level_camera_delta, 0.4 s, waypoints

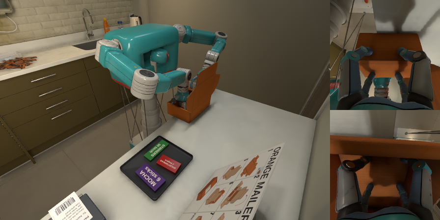R 85 561 792, 1 100 -1, -14 1 99, 86, tips 0 -50 123, 51 0 123, 0 50 123, -50 0 123. L 190 493 897, -41 77 -49, 89 45 -4, 74, tips 0 44 123, 44 0 123, 0 -43 123, -44 0 123. Base. Camera 1377, -2 58 81, 100 3 0

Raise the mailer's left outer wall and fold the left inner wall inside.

R499508499500500500499t500500500i491500501m500499500r504500501 L498506495524499480502t500500500i501500500m500499500r501500500
